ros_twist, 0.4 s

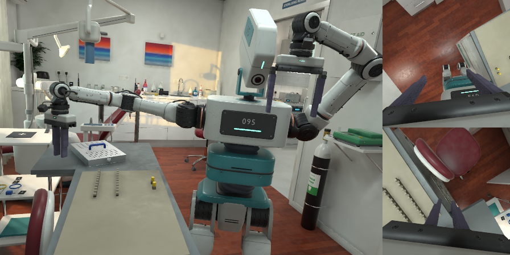R 144 -738 118, 2 1 -100, -35 -94 -1, 30. L 287 105 400, 0 0 -100, 0 -100 0, 128. Base. Camera 1120 -149 497, -97 -6 -21, -8 99 9

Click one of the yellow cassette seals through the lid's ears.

right_twist: {linear: {x: -0.002, y: 0.000, z: 0.000}, angular: {x: 0.00, y: 0.00, z: 0.00}}
right_gripper: {position: 0.030}
left_twist: {linear: {x: 0.001, y: -0.003, z: 0.000}, angular: {x: 0.00, y: 0.00, z: 0.00}}
left_gripper: {position: 0.128}
cmd_vel: {linear: {x: -0.089, y: 0.000}, angular: {z: 0.045}}
